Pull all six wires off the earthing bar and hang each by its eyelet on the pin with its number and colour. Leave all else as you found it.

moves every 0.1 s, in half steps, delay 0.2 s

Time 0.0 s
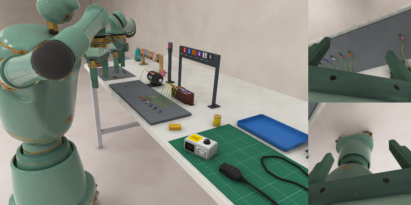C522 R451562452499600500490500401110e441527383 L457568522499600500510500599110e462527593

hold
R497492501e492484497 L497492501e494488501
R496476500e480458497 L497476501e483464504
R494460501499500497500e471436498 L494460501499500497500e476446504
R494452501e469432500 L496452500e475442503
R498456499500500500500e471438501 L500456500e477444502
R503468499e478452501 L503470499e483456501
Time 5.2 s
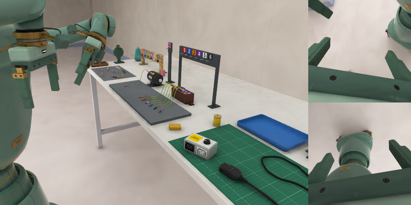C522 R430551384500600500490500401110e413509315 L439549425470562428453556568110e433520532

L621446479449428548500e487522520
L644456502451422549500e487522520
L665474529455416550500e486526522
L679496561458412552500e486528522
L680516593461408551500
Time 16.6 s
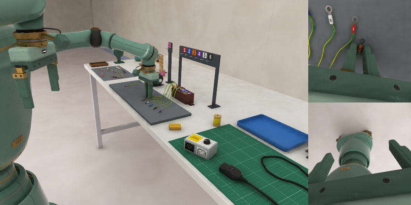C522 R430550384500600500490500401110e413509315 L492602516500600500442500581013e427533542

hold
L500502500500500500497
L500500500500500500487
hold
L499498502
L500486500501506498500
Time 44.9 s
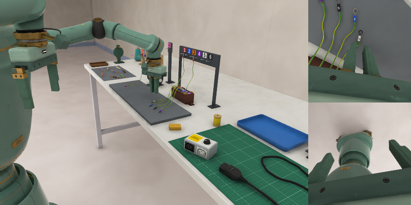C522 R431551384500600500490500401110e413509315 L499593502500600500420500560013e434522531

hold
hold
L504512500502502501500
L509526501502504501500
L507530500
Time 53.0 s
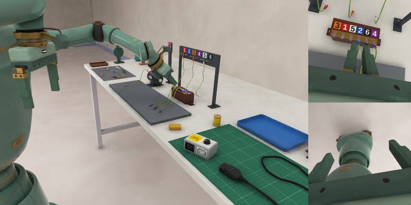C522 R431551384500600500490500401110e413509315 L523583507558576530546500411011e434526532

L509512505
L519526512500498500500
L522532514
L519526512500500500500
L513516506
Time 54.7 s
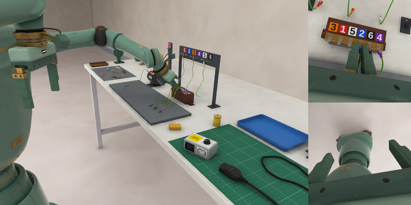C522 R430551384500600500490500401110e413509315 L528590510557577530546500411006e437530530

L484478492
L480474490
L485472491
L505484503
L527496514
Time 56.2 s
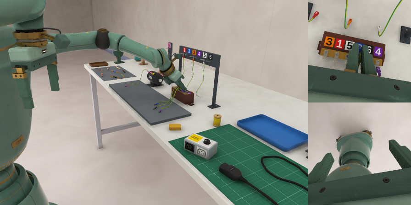C522 R430551384500600500490500401110e413509315 L535591514557577530546500411006e439533525

L498496499
L495484497496494500500e497486501
L487470494485482498500e495476504
L475458487464454494500
L465454481444426489500
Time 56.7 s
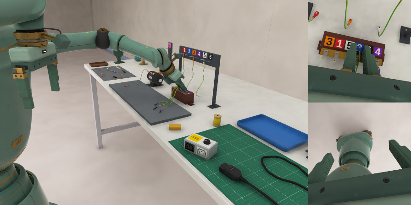C522 R431551384500600500490500401110e413509315 L535589514556577530549498413013e439530526

L464462478435412488500
L463474480435406491500e494476501
L463482480439402493500e498474496
L464484478440400494500
L466490479444398496500
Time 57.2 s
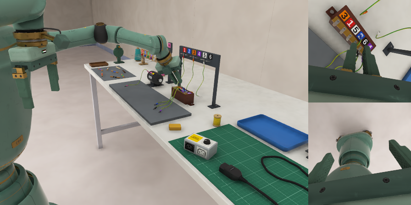C522 R431551384500600500490500401110e413509315 L525580508543587523590459486013e437524527

L468492480447396498500
L465496481453394499500e501480491
L465500481457392501500e499476490
L466502479460392504500
L466506479462390505500
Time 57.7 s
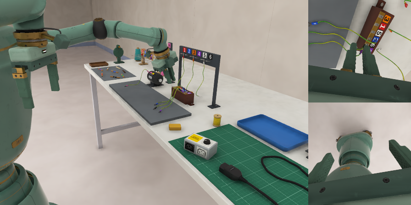C522 R431550384500600500490500401110e413509315 L518578504529594515562469572013e437519526

L465510481468388506500
L465516481471388508500
L465522481475388510500
L465532481478390512500e506514499
L468546483484404514500e507526500
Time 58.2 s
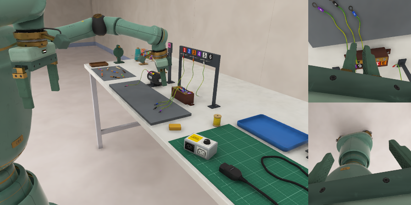C522 R430551384500600500490500401110e413509315 L509582498512599506469498595013e437516524

L472556485488422511500e505528503
L481548488494452506500e504528505
L489532495498478503500e501526506
L496516500
L498504499
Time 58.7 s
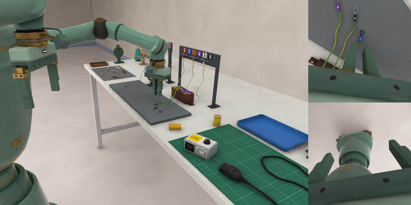C522 R430551384500600500490500401110e413509315 L502593494501600500416500554013e439523525

L498500499
hold
L500502500
L500514500500504500500
L503526499500506500500
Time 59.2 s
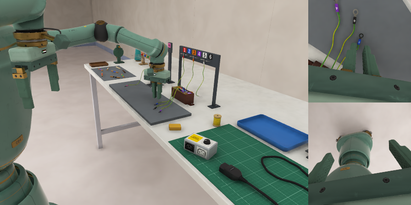C522 R430551384500600500490500401110e412509315 L502595494500600500415500553013e439524525

L503528499500506500500
L502524501
L500518500
L498512499
L497506501
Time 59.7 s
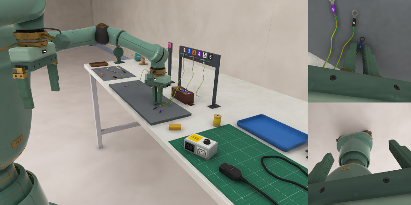C522 R431551384500600500490500401110e412509315 L503601494500600500417500556013e440528524

hold
L499500502
hold
L500500500501500498486
hold
L499500502500500500500
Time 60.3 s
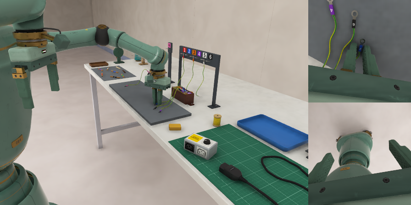C522 R430551384500600500490500401110e412509315 L503602494500600500417500556011e440528524

hold
L500498500500502500500
L500486500501508498500
L503470499502516497500
L509442501505532491500
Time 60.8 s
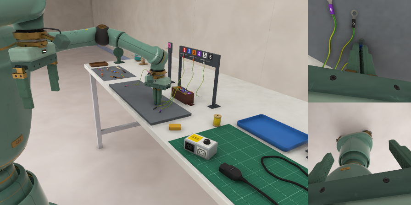C522 R431551384500600500490500401110e412509315 L503601494501600500419500558004e439528524

L514418504509552489500
L515402509514574490500
L518396516517590492500
L520400522520598491500e489466507
L523406528524600491500
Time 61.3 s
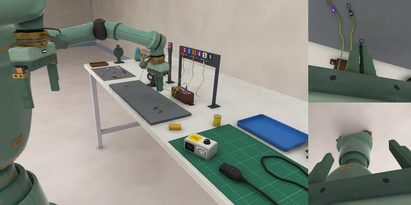C522 R430551384500600500490500401110e412509315 L507580496511599506461499592004e437521527

L532414543530598490500
L542422557535594489500
L556432570542588486500
L561440576547586485500
L556454565555586487500
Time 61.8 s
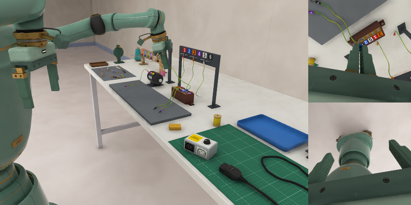C522 R430550384500600500490500401110e412509315 L517559509530594515543472586004e434517529

L547464550562586487500
L539472540568584488500e484510526
L531478533573580489500e481510531
L524484526580572488500e476514535
L519486519586566487500
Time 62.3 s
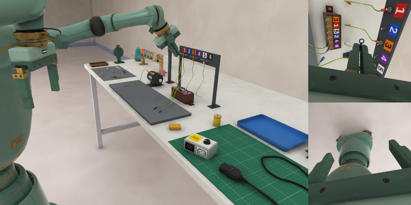C522 R430551384500600500490500401110e413509315 L529549522557576531578438508004e432519534

L518490516591556486500
L516490517596546482500
L516494517601536478500
L517496515600526475500e493526512
L514498511591514474500e506526499
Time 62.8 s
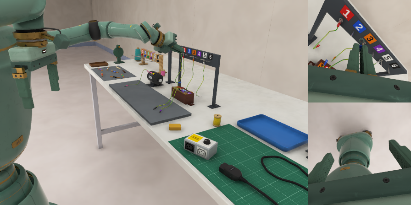C522 R430550384500600500490500401110e413509315 L533547527583533545555460427004e427526541

L513500510576506472500e514526490
L509508515556500471500e515534488
L508518521536500473500
L502530523515500488500
L497538520499500506500
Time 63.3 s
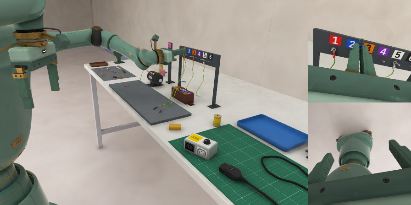C522 R430551384500600500490500401110e413509315 L537548531587484546546500411004e429533539

L496536514485500528500
L496532510477500540500
L498518503483500532500
hold
hold
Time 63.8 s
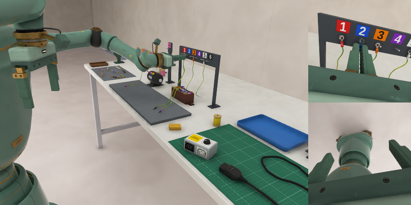C522 R430550384500600500490500401110e413509315 L536557534589506546546500411004e427532541

hold
hold
L502500501
L506502501
L508502503
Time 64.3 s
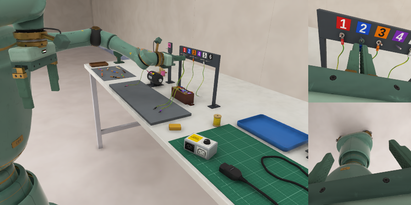C522 R430550384500600500490500401110e413509315 L537557535589507546546500411004e427531541

L509502505
L512502507
L515504507
L515504507
L514502508
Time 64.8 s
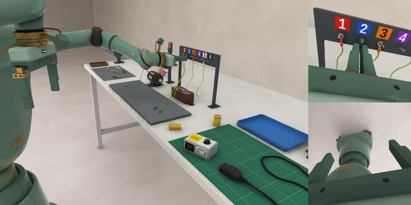C522 R430550384500600500490500401110e413509315 L540558536589507546546500411004e429532539

hold
hold
L498498499
hold
hold
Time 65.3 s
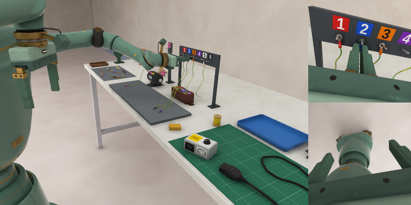C522 R430551384500600500490500401110e413509315 L542558537589507546546500411004e430532538

L498500499498500499513
hold
L499498502500500500500
hold
L491498492499500502500
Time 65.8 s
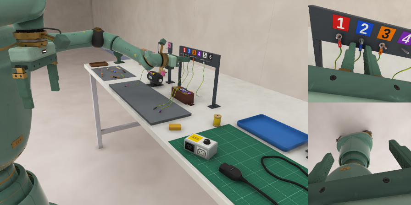C522 R430551384500600500490500401110e413509315 L542559537589507546546500411017e430533538

L474502477496500507500e489486510
L460510459491500518494e489480510
L448528435483498534500e492476505
L448544416475498548500e506474490
L453558405471500555500e516472477
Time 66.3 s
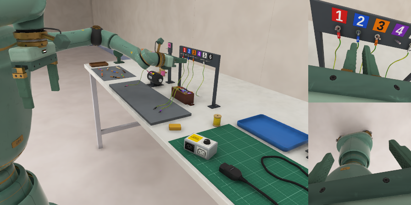C522 R430550384500600500490500401110e412509315 L535561529587521545546500411011e428529540

L459566406470500559500e527478465
L464574407468500563500
L474570420471500555500
L490556451481500535500
L501534479491500518500
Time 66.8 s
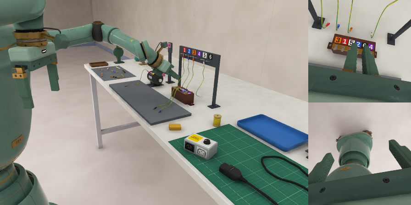C522 R430551384500600500490500401110e412509315 L525580504561573532546500411011e435525531

L501514494496500507500
hold
hold
hold
L509512505
L519524512
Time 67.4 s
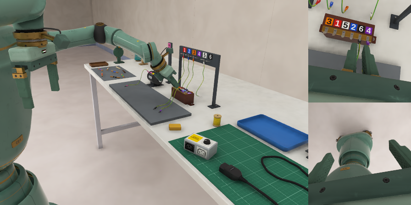C522 R430550384500600500490500401110e412509315 L525583503557577530546500411011e437526528

L520528513
L517524511
L512518507
L509512505
hold
